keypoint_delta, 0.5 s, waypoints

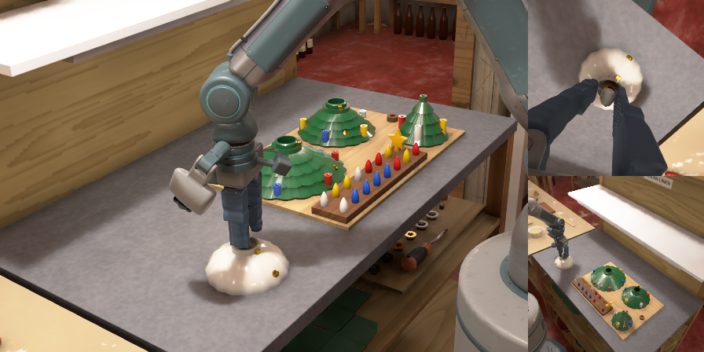R -72 617 1018, 0 100 1, -39 1 -92, 30. Camera 690, -3 45 89, 100 6 0

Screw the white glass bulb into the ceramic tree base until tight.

R506500501475500483525500519
